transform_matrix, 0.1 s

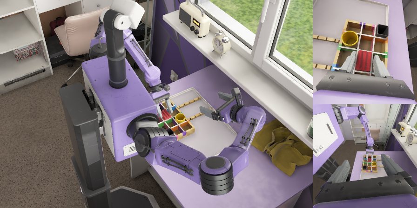R 382 -139 1185, -20 91 -37, 96 26 11, 94. L 353 189 807, 6 -64 -77, -100 -9 0, 52. Base. Camera -276 -964 2276, 31 61 -73, 90 -44 1
right matrix: -0.196 0.959 -0.203 0.382 0.336 0.260 0.905 -0.139 0.921 0.109 -0.373 1.185; gripper: 0.094
left matrix: 0.069 -0.996 0.056 0.353 -0.765 -0.089 -0.638 0.189 0.641 0.001 -0.768 0.807; gripper: 0.052
base: 0.000 0.000 0.000

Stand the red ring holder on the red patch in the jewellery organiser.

right matrix: -0.196 0.959 -0.203 0.382 0.336 0.260 0.905 -0.139 0.921 0.109 -0.374 1.185
left matrix: 0.068 -0.996 0.057 0.353 -0.765 -0.089 -0.638 0.194 0.641 0.000 -0.768 0.830; gripper: 0.092
